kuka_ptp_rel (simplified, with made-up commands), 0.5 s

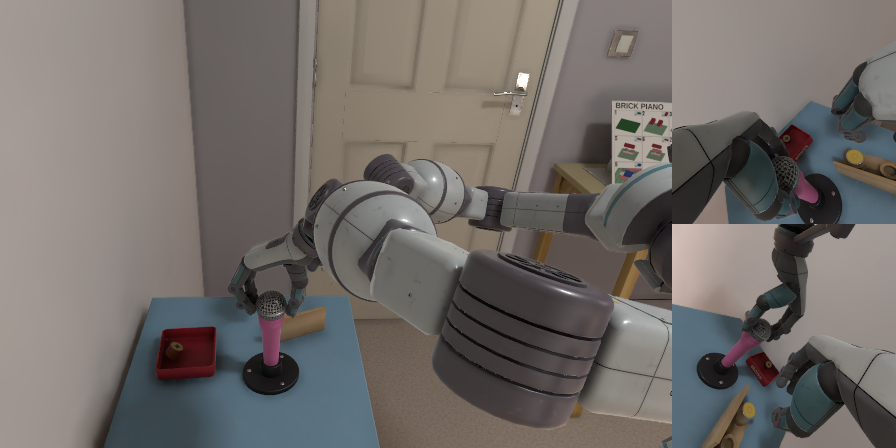R joints 72 55 -33 119 53 -62 8, 757 -230 167, 38 0 -92, 75 58 31, 31, tips 21 33 153, 33 84 154, 9 84 154. L joints 140 21 -112 98 70 -62 79, 795 -76 175, 0 1 -100, -99 11 0, 52, tips 21 -21 153, 30 -93 155, 5 -93 154. Torso joints 411. Camera 648 692 781, 4 -87 -48, -99 -9 6

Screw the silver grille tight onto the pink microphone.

R: PTP_REL {A1 0.11, A2 -0.11, A3 -0.07, A4 0.08, A5 -0.14, A6 -0.18, A7 0.10}
L: PTP_REL {A1 -1.07, A2 -13.19, A3 -0.46, A4 -14.57, A5 13.57, A6 -30.44, A7 43.33}
L: GRIP(48.3)
L: SET_thumb({thumb_x 1.2, thumb_y -5.9, thumb_z -0.9})
L: SET_index({index_x -0.9, index_y 2.5, index_z -0.5})
L: SET_middle({middle_x 0.5, middle_y 0.7, middle_z -0.5})
